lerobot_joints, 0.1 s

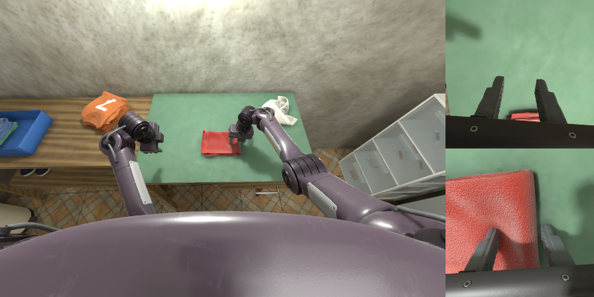R joints 40 -1 -16 35 -47 -64 -122, 581 -71 21, 0 17 -99, 0 -99 -17, 51. L joints 8 -10 26 104 -64 -96 -52, 487 269 152, 25 0 -97, 97 3 25, 38. Torso joints 825. Base. Head 0 60. Camera 122 0 759, 50 0 -87, 0 -100 0
{"right_j1.pos": 39.8, "right_j2.pos": -1.2, "right_j3.pos": -16.1, "right_j4.pos": 35.3, "right_j5.pos": -47.3, "right_j6.pos": -64.2, "right_j7.pos": -122.0, "right_grip.pos": 46, "left_j1.pos": 7.5, "left_j2.pos": -9.8, "left_j3.pos": 26.2, "left_j4.pos": 103.5, "left_j5.pos": -64.1, "left_j6.pos": -95.9, "left_j7.pos": -51.6, "left_grip.pos": 34, "t1.pos": 825.5, "forward.pos": 0.0, "left.pos": 0.0, "turn_left.pos": 0.0, "pan.pos": -0.1, "tilt.pos": 60.1}

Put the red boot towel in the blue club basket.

{"right_j1.pos": 40.0, "right_j2.pos": -1.5, "right_j3.pos": -16.5, "right_j4.pos": 34.7, "right_j5.pos": -46.8, "right_j6.pos": -63.9, "right_j7.pos": -122.1, "right_grip.pos": 37, "left_j1.pos": 7.6, "left_j2.pos": -9.8, "left_j3.pos": 26.1, "left_j4.pos": 103.5, "left_j5.pos": -64.1, "left_j6.pos": -95.9, "left_j7.pos": -51.6, "left_grip.pos": 34, "t1.pos": 825.4, "forward.pos": 0.0, "left.pos": 0.0, "turn_left.pos": 0.0, "pan.pos": 0.0, "tilt.pos": 60.0}
